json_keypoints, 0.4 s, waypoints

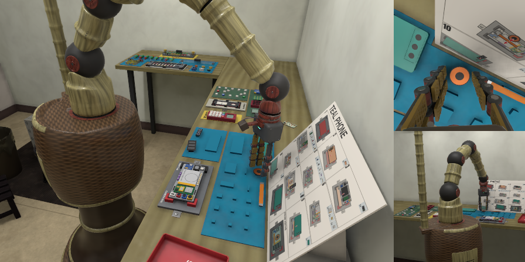R 459 -483 34, 0 0 -100, -21 -98 0, 44. Camera -65 -991 577, 42 75 -51, 88 -48 2
{"arm": {"points": [458.8, -483.5, 153.5, 465.8, -451.7, 33.7, 452.1, -514.2, 33.4]}}

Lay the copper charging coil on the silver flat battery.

{"arm": {"points": [458.0, -483.4, 146.4, 465.3, -451.8, 26.5, 451.6, -514.3, 26.3]}}
